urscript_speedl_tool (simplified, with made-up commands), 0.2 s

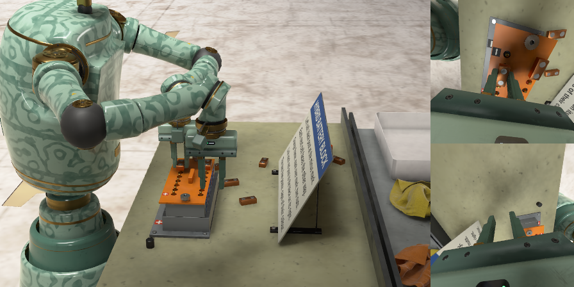R -19 657 1374, -1 100 0, -100 -1 7, 31. L -109 759 1717, 0 100 -1, 100 -1 -9, 21. Base. Camera 875, -1 38 93, 100 2 0

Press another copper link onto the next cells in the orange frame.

right: speedl(in_tool([0.000, 0.000, 0.000, 0.00, 0.00, 0.00]), a=5)
right: rq_move(183)
left: speedl(in_tool([-0.001, 0.003, 0.023, 0.00, 0.00, 0.00]), a=5)
left: rq_move(255)
set_base([0.000, 0.000, 0.00])
